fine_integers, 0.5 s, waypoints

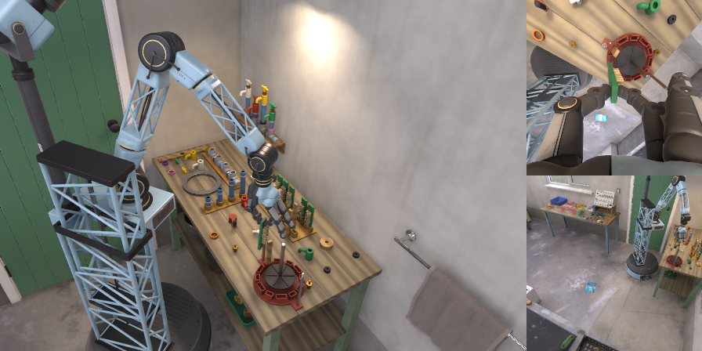R 181 -507 306, 0 -6 -100, -9 -99 6, 3, tips 0 -15 175, 30 102 174, 0 11 177, -30 95 175. Base. Camera -801 -874 1291, 75 29 -59, 39 -92 5
18134,-50662,30557,30783,-1420,2,306,0,-1521,17471,3034,10246,17369,0,1115,17741,-3034,9520,17544,0,0,0

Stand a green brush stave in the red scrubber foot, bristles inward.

18126,-50668,21247,30374,-1591,-57,0,0,1027,16076,3034,10760,17017,0,-2828,15206,-3034,9485,17559,-7,-1,-4
